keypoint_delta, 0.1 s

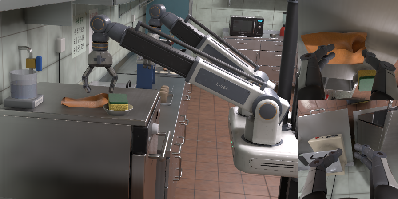R 14 379 2085, -12 99 2, -20 0 -98, 28, tips 0 -23 146, 12 22 147, -12 22 147. L -170 409 1697, 0 100 0, 100 0 0, 67, tips 0 43 145, 12 -41 147, -12 -41 146. Camera 1632, 1 25 97, 100 -4 0

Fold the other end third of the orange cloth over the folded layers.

R500500500501500505499500496t500499500i500500500m500500500 L504512518502501501493500498t500502500i500498500m500498500
